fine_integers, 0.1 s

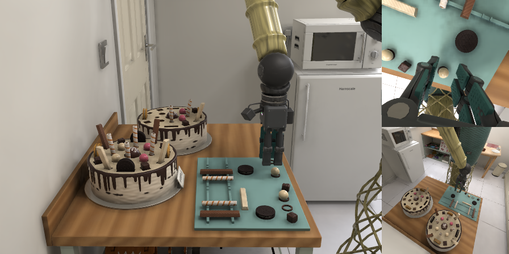R 538 -56 69, 0 0 -100, -28 -96 0, 35. Base. Camera 1002 799 512, -26 -90 -35, -96 28 -2
53773,-5578,6858,-31079,4500,-70,3456,0,0,0

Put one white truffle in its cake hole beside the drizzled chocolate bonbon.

53772,-5571,6504,-31072,4490,-67,3455,3,1,1
